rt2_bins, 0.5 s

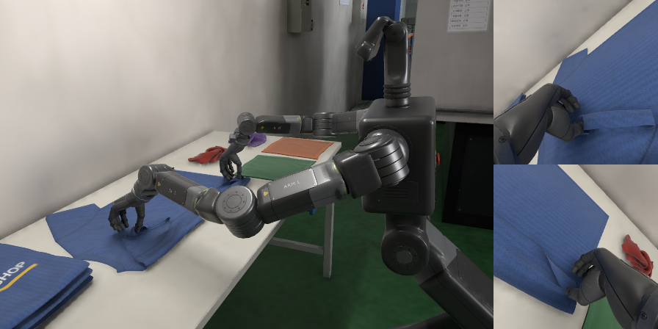R 626 -242 828, -23 0 -97, 97 -1 -23, 29, tips 15 25 125, 21 69 125, 4 68 125, -13 67 121, -28 69 110. L 741 242 829, 10 -1 -100, -99 1 -10, 29, tips 15 -25 124, 21 -69 125, 4 -68 125, -12 -67 122, -28 -68 109. Base. Camera -35 1108 1405, 38 -86 -33, -92 -40 -3

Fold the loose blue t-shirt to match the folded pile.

0 138 128 128 129 118 127 184 128 128 128 128 128 128 128 128 128 128 128 128 128 128 128 138 129 129 129 120 128 184 128 127 128 128 128 128 128 129 128 128 128 128 128 128 128 128 128 128
